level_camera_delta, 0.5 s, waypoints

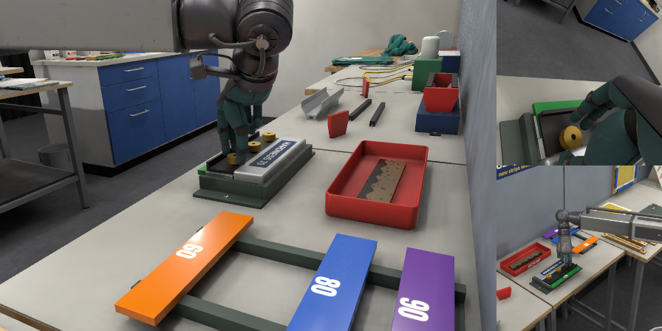R -28 201 606, 1 100 0, -32 0 95, 36, tips 15 22 122, 24 73 123, 6 73 123, -9 31 78, -18 32 70. Base. Camera 262, -1 35 94, 100 4 0

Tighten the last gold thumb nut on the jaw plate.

R500502500500497501485t500507500i500492500m500490500r500500499l500500500 B500500500
